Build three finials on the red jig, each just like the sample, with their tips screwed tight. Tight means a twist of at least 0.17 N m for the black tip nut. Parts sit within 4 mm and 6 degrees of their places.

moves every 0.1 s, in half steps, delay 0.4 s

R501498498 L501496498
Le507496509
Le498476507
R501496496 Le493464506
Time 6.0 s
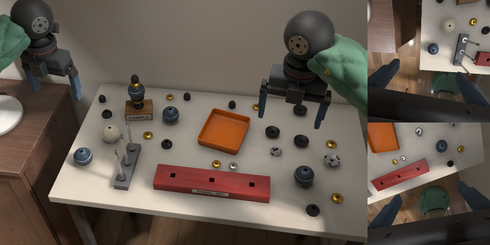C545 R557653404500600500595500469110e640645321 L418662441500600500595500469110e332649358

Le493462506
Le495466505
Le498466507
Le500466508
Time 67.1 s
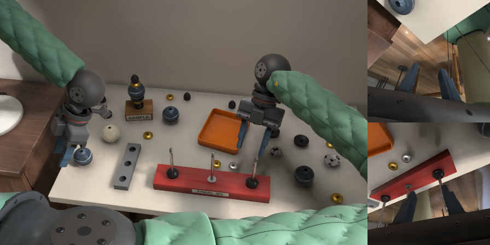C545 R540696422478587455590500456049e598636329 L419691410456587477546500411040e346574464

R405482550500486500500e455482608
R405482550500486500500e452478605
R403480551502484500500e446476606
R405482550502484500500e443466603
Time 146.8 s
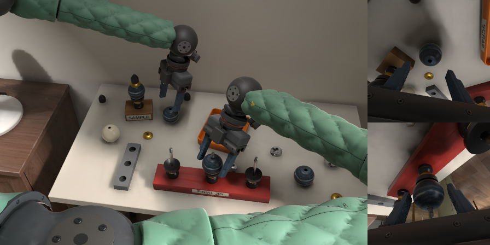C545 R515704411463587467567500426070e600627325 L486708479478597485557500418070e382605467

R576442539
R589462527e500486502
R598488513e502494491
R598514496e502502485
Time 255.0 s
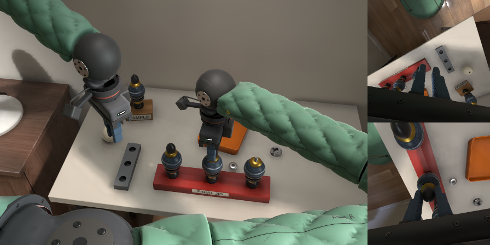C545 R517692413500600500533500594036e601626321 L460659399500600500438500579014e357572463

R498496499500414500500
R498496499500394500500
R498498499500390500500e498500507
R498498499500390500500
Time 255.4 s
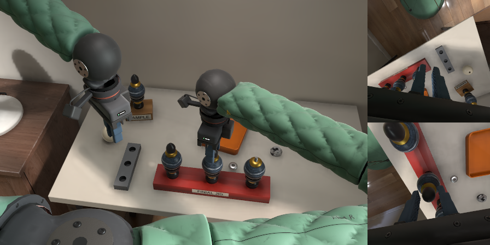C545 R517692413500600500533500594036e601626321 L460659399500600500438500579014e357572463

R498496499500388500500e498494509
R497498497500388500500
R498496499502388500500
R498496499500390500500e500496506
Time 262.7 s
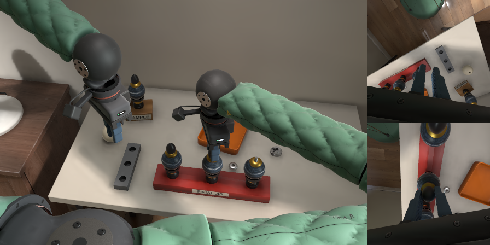C545 R517692413500600500483500599024e601625320 L460659399500600500438500579014e357572463

R499440502500494500500e500480506
R500426510500482500500e500474510
R502428518500472500500e497476519
R504446524500464500500
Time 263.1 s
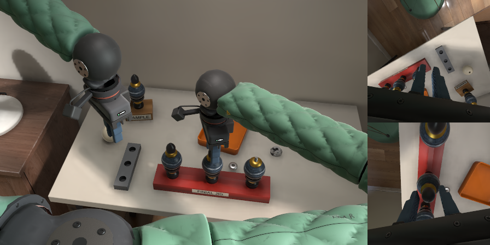C545 R517692413500600500483500599039e601625321 L460659399500600500438500579014e357572463

R504462526500462500500
R504480524500462500500
R504486524500462500500
R506492525500464500500
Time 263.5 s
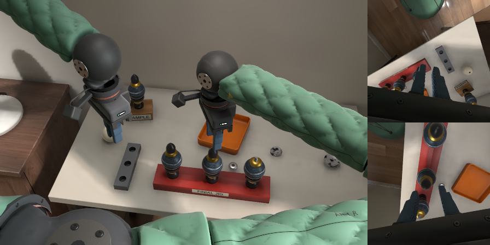C545 R517679415500600500472500596039e601621322 L460659399500600500438500579014e357572463

R504496526501462498500
R504498524501462498500
R504500524500462500500e496500524 Le500508502
R504502524500462500500e495502522
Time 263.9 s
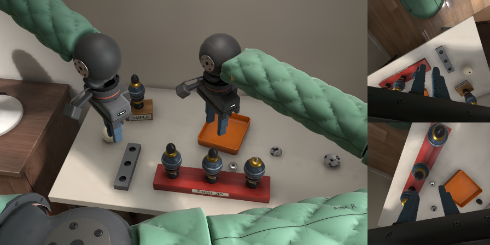C545 R518674420499600500450500586039e601619325 L460659399500600500438500579014e357572463

R504504524500462500500e495506522
R504506524500462500500e495504522 Le497514505
R504508526500462500500
R504508526502464500500
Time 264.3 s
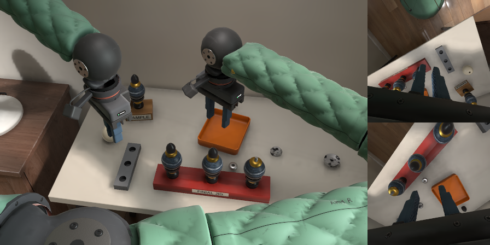C545 R520674425500600500428500569039e600619329 L460659399500600500438500579014e357572463

R504506524502464500500
R505510521500462500500
R504510524500462500500
R504510526500462500500
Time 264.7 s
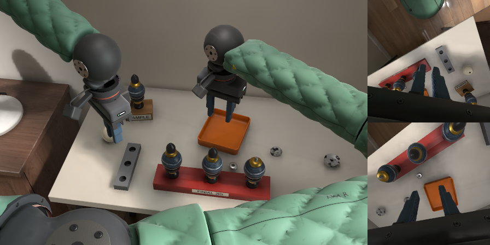C545 R522676431500600499410500543039e599620333 L460659399500600500438500579014e357573463

R504508526502462500500
R504508524502464500500
R504508524502462500500e492504525
R504508524500462500500e492500527
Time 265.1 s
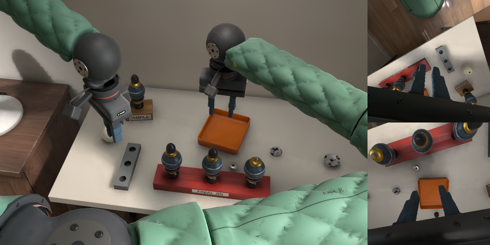C545 R523678437500600500402500517039e598621336 L460659399500600500438500579014e357572463

R506508525500462500500
R504508524500464498500
R504506526501462498500
R504510524502462500500
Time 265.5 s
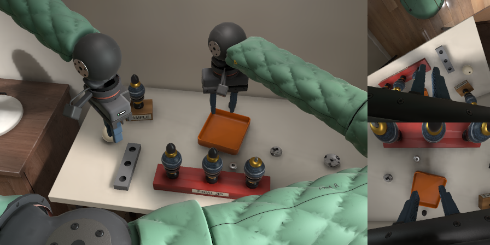C545 R525681442500600500401500490039e597622339 L460659399500600500438500579014e357572463

R506510523500462500500
R506510523500462500500
R504510524500462500500
R504510524500462500500
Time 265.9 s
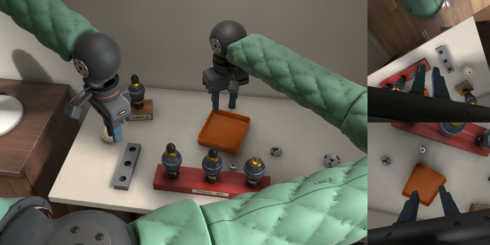C545 R526683447500600500406500466039e596622343 L460659399500600500438500579014e357573463

R504508524500462500500
R504508524500464500500e488504528
R504508526502462500500e488502528
R504508526502462500500
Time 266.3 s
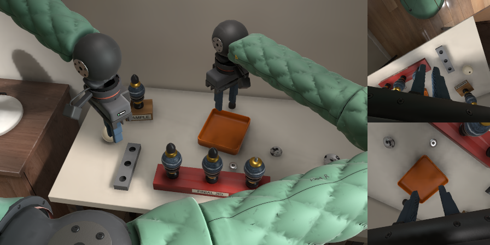C545 R528686452500600500419500442039e595623346 L460659399500600500438500579014e357573463

R504510524500462500500
R504506524500464500500
R504508524500464500500
R506510523502462500500
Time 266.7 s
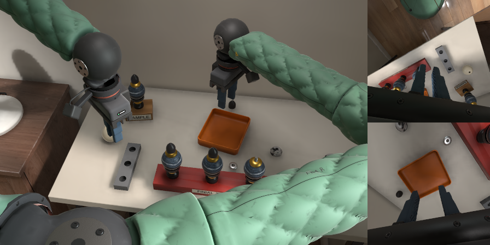C545 R529689459500600500441500419039e594623350 L460659399500600500438500579014e357572463

R506508523502462500500
R504508524500462498500
R504508526500462498500
R504508526500464500500
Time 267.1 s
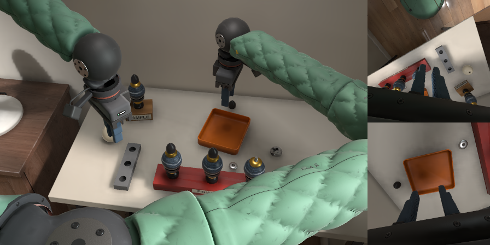C545 R530691464500600500465499406039e592625354 L460659399500600500438500579014e357572463

R504508524502464500500e485504531
R504508524502462500500e485502531
R504508524500462500500
R504510524500462500500
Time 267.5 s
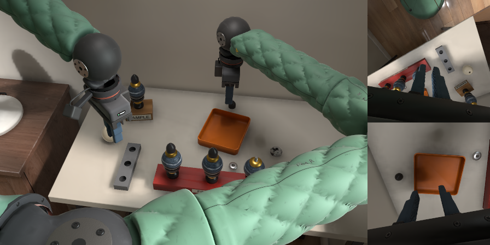C545 R532694469500600500489500401039e590626358 L460659399500600500438500579014e357572463

R504510524500462500500
R504510524500462500500
R506510525502462500500
R506510525502464500500
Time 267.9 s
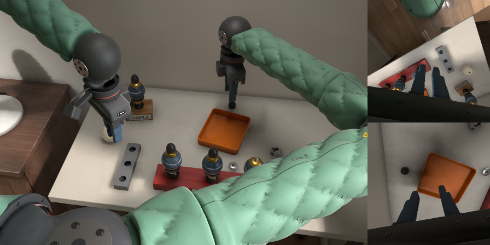C545 R533696474500600500516500401039e588626362 L460659399500600500438500579014e357572463

R504512524500464500500
R504512524500462500500
R506514523500462498500
R506516523501462498500
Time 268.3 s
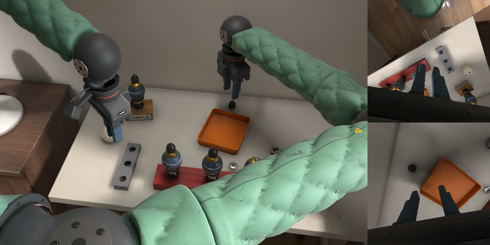C545 R535699480500600500543500410039e586627366 L460659399500600500438500579014e357572463

R502518524502462500500
R504520526500462500500
R504524524500464500500
R503530520500470500500
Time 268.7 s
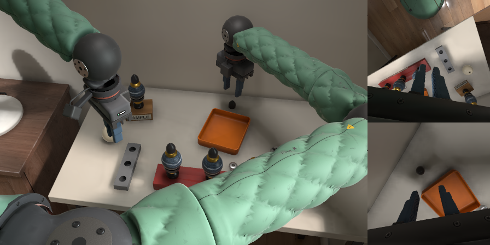C545 R537703486500600500568500427039e584629370 L460659399500600500438500579014e357572463

R501530512502480500500e482516525
R501518504502490500500
R500504500
hold
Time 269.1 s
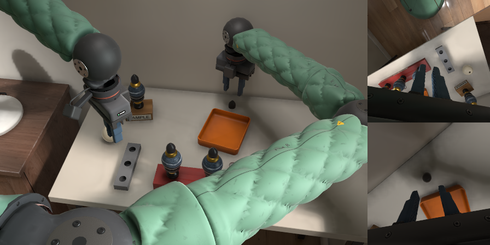C545 R538708492500600500586500449039e581631374 L460659399500600500438500579014e357572463

hold
R498520499
R498542499
R498554499
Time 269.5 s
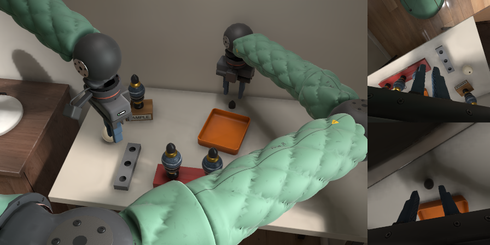C545 R539713493500600500590500457039e580632375 L460659399500600500438500579014e357572463

R498548499
R498532499
R497516497
hold
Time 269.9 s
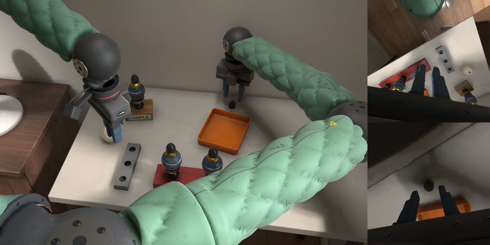C545 R539716493500600500590500457039e579634376 L460659399500600500438500579014e357572463

hold
hold
R498496500500500500475
hold
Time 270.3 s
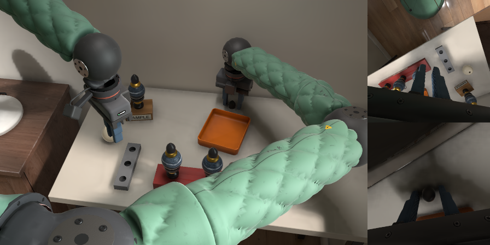C545 R539725493500600500590500457039e578638376 L460659399500600500438500579014e357572463

hold
hold
hold
hold
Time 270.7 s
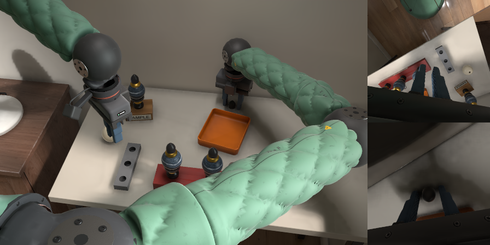C545 R538726493500600500590500457039e578638376 L460659399500600500438500579014e357572463

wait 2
R498470490
R499446478
R503436448
R506444416
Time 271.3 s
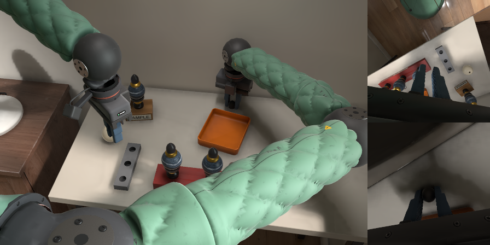C545 R538726493500600500590500457024e578638376 L460659399500600500438500579014e357572463

R508448401
R505452398e538478431
R505456398e535476432
R505454398
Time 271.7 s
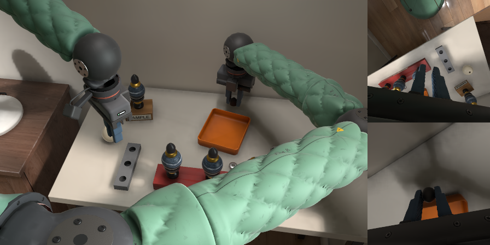C545 R539717486500600501590500457024e582634371 L460659399500600500438500579014e358572463

R505452398
R505454398
R505454398
R505454398
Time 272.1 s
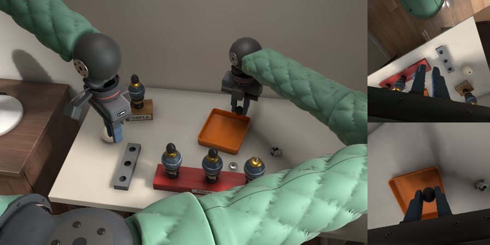C545 R541707465500600501590500457024e592628354 L460659399500600500438500579014e357572463

R505452396
R505454398
R507452397e513484410
R506456402e509482413
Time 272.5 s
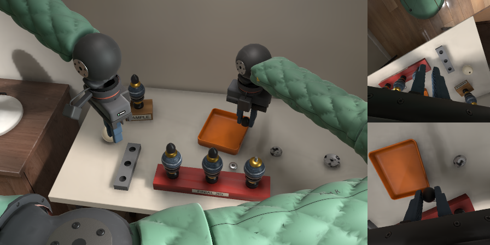C545 R542699447500600501590500457024e599625335 L460659399500600500438500579014e357572463

R505460412
R503468429
R502482460
R501498487
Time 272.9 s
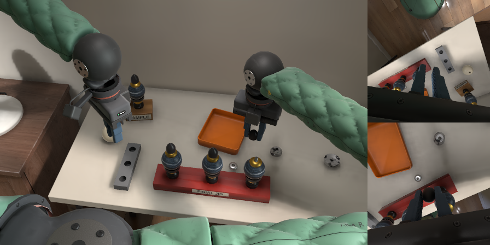C545 R544688423500600501590501457024e602621314 L460659399500600500438500579014e357572463

R500506502
R499504502
R498500499
R497498497
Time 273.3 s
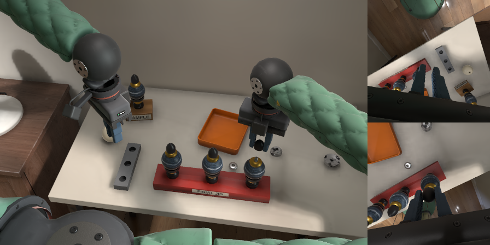C545 R545684411500600501590501457024e603619299 L460659399500600500438500579014e357572463

hold
hold
hold
hold
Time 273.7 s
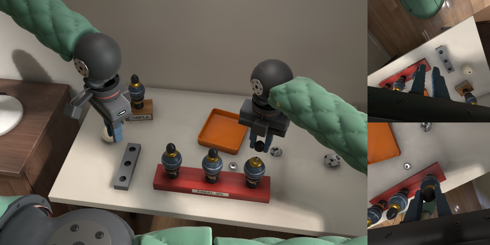C545 R546685412500600500590500457024e603619300 L461659399500600500438500579014e357572463

R494498493
R493500487
R492502484
R490502484
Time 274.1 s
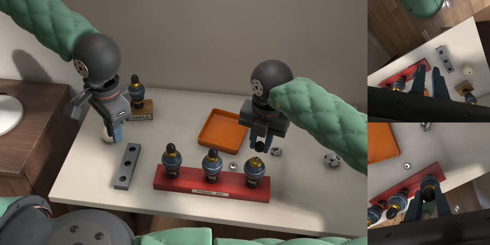C545 R546685412500600500590500457024e603619300 L460659399500600500438500579014e357572463

R491504488
R494504493
R495506497
R496506499
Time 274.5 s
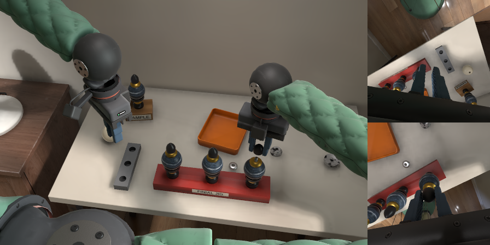C545 R545686410500600500590500457024e603619298 L460659399500600500438500579014e357572463

R498506499
R498506499
R497508497
R498506499
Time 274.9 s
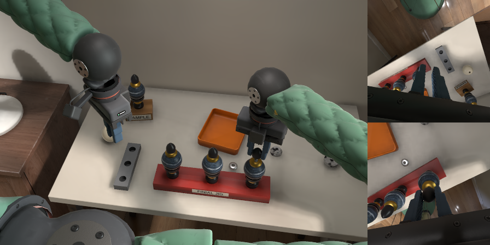C545 R544688408500600500590500457024e603620297 L460659399500600500438500579014e357572463

R498504499
hold
R498498499
hold
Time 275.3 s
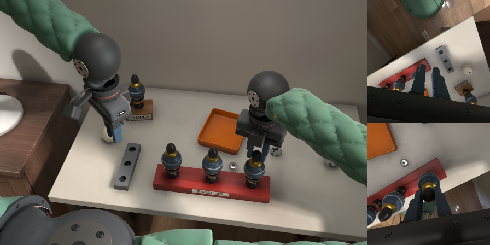C545 R544690408500600500590500457024e603620298 L460659399500600500438500579014e357572463

R498498499500506500500
R498498499500544500500
R498498499500586500500
R498498499500608500500e500498510
R498498499500614500500
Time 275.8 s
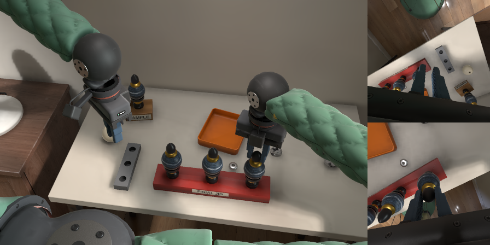C545 R544691408500600500590500457024e603621298 L460659399500600500438500579014e357572463

R496498499500612500500
R496498499500612500500
R498498499502614500500
R498498499502614500500e501500504
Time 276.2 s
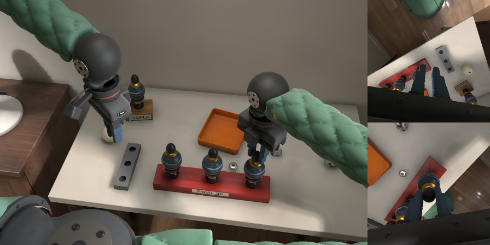C545 R544691408500600500565500424024e603621298 L460659399500600500438500579014e357572463

R498498499502610500500
R498498499500612500500
R498498499502612500500
R498498499502614500500e499500511
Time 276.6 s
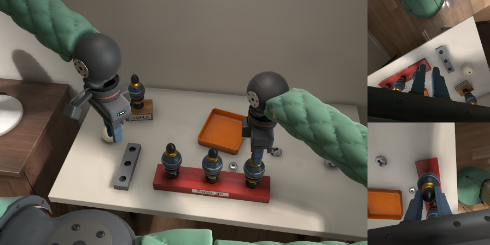C545 R544691408500600500479500402024e603621298 L460659399500600500438500579014e357572463

R498498500500612500500
R498498500500612500500
R498498499502612500500
R498498499502612500500
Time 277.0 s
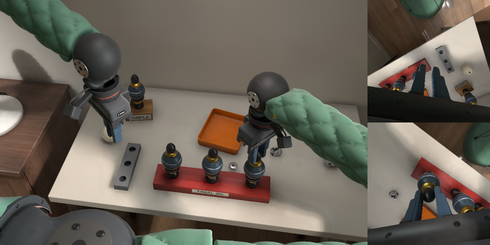C545 R544691408500600500414500448024e603621298 L460659399500600500438500579014e357572463

R498498499500614500500e501500506
R498498499500612500500
R496498499500614500500
R496498499500614500500
